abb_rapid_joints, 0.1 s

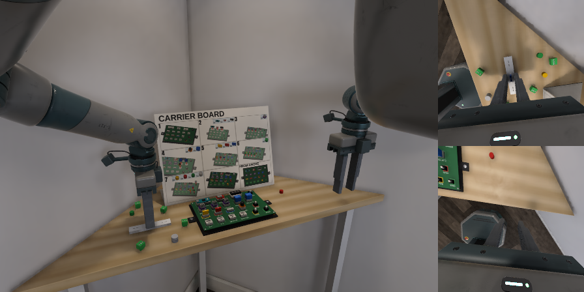R joints 35 53 -61 120 55 -90 59, 444 -286 98, 0 0 -100, 1 -100 0, 40. L joints 65 39 -101 86 -110 63 -38, 592 267 23, 0 0 -100, 100 -2 0, 18. Torso joints 866. Base. Camera -30 287 449, 89 -33 -32, -35 -94 0
T_ROB_R: MoveAbsJ [35.0,52.5,-61.2,120.1,54.7,-89.5,58.7], vmax, fine, tool0;
T_ROB_R: g_MoveTo 39.6;
T_ROB_L: MoveAbsJ [65.0,39.1,-100.9,85.7,-109.5,63.0,-37.5], vmax, fine, tool0;
T_ROB_L: g_MoveTo 18.4;
Set_torso [866.1];
Set_base [0.0,0.0,0.0];

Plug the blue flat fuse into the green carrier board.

T_ROB_L: MoveAbsJ [65.0,39.1,-100.9,85.7,-109.4,63.0,-37.6], vmax, fine, tool0;
T_ROB_L: g_MoveTo 0.4;
